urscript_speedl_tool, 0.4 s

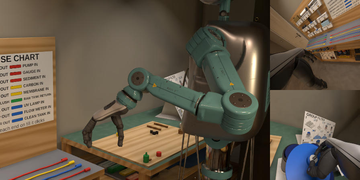R 427 460 2064, -20 98 -5, -22 0 98, 12, tips 18 27 107, 18 63 109, 6 45 65. L -79 379 1006, 0 100 -1, 100 0 8, 77, tips 15 -1 124, 24 -93 126, 7 -93 126. Base. Camera 658, 1 21 98, 100 -3 0

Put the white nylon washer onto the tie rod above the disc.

speedl(in_tool([-0.001, 0.000, 0.003, 0.00, 0.00, 0.00]), a=5) # right
rq_move(228) # right
set_thumb([0.001, -0.002, 0.004]) # right
set_index([-0.002, 0.009, 0.004]) # right
set_middle([0.000, 0.000, 0.000]) # right
speedl(in_tool([0.000, 0.000, 0.000, 0.00, 0.00, 0.00]), a=5) # left
rq_move(51) # left
set_thumb([0.000, 0.000, 0.000]) # left
set_index([0.000, 0.000, 0.000]) # left
set_middle([0.000, 0.000, 0.000]) # left
set_base([0.000, 0.000, 0.000])
